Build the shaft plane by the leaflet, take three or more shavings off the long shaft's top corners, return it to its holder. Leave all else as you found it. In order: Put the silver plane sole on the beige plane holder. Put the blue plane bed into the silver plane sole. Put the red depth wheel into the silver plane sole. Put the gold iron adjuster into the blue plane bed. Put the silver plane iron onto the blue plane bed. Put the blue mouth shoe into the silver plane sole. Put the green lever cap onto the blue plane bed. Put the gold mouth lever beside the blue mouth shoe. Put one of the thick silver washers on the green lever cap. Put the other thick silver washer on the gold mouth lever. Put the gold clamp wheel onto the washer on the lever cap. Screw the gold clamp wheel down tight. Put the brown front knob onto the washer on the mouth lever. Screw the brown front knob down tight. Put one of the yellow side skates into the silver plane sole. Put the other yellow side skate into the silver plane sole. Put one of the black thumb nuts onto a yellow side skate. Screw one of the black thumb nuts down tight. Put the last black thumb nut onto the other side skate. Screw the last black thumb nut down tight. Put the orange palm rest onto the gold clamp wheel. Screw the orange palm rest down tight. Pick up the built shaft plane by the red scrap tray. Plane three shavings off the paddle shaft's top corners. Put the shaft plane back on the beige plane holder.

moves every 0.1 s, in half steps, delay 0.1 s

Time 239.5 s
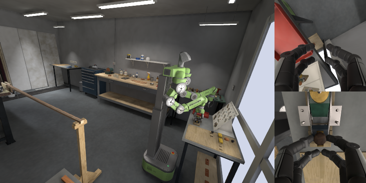C518 R696677563500600500588500452026t518478647i518521647m482510643r482491643e624638546 L772667644500600500589500546026t518521646i518479647m482479647r482521647e700629634

Rt500497500i500504500m500510502r500490502
R497498499i500503500m500511503r500489503
Rr500490503
Rm500506502r500493502
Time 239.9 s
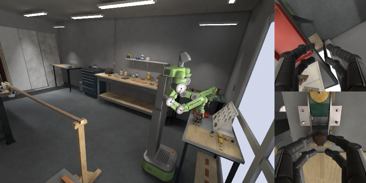C518 R696677563500600500588500452033t518475647i518524647m482520646r482481645e624638546 L772667644500600500589500546026t518521646i518479647m482479647r482521647e700629634

R499498498500480500500
R505498497500446500500m500502500
R511500496500416500500
R513500499502398499500r500499500
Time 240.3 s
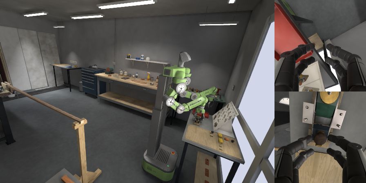C518 R697677563500600500597500477034t518475647i518525647m482524647r482476647e625637546 L772667644500600500589500546026t518521646i518479647m482479647r482521647e700629634

R514498501502390499500
R514498504500388500500
R511498507500386500500e509476504
R509498511500386500500
